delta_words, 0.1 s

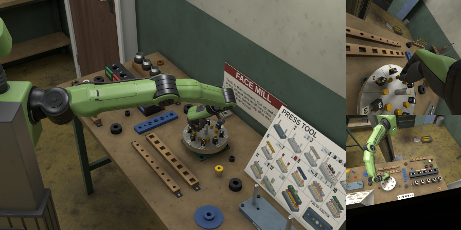R 86 1160 1369, 2 97 22, -97 -3 22, 0, tips 14 41 124, 17 52 126, 6 44 69, -10 41 61. Base. Camera 2063, 0 62 78, 100 1 0

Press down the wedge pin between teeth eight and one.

R left 6 down 1 away 5 tipaway 5 ccw 7 tipright 1 open 1t501504498i501495498m500500501r500500500
